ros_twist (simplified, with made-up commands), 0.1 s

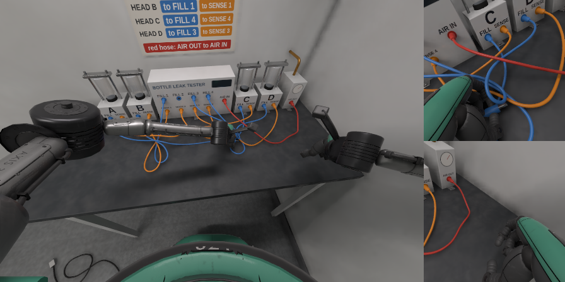R 394 -325 949, 33 19 -93, 49 -87 0, 13, tips 17 27 107, 17 67 108, 6 43 75, -10 40 66, -21 39 59. L 505 -90 847, 0 -29 -96, -100 -2 0, 0, tips 17 -36 105, 19 -58 106, 7 -44 63, -10 -41 58, -21 -41 52. Base. Head 0 47. Camera 109 0 1351, 63 0 -78, 0 -100 0

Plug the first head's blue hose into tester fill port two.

right_twist: {linear: {x: 0.000, y: 0.000, z: 0.000}, angular: {x: 0.00, y: 0.00, z: 0.00}}
right_gripper: {position: 0.013}
right_thumb: {thumb_x: 0.000, thumb_y: 0.000, thumb_z: 0.000}
right_index: {index_x: 0.000, index_y: 0.000, index_z: 0.000}
right_middle: {middle_x: 0.000, middle_y: 0.000, middle_z: 0.000}
right_ring: {ring_x: 0.000, ring_y: 0.000, ring_z: 0.000}
right_little: {little_x: 0.000, little_y: 0.000, little_z: 0.000}
left_twist: {linear: {x: 0.000, y: 0.000, z: 0.000}, angular: {x: 0.00, y: 0.00, z: 0.00}}
left_gripper: {position: 0.000}
left_thumb: {thumb_x: 0.000, thumb_y: 0.000, thumb_z: 0.000}
left_index: {index_x: -0.004, index_y: 0.014, index_z: -0.003}
left_middle: {middle_x: 0.000, middle_y: -0.010, middle_z: -0.005}
left_ring: {ring_x: 0.000, ring_y: 0.000, ring_z: 0.000}
left_little: {little_x: 0.000, little_y: 0.000, little_z: 0.000}
cmd_vel: {linear: {x: 0.000, y: 0.000}, angular: {z: 0.00}}
head: {pan: 0.00, tilt: 0.00}
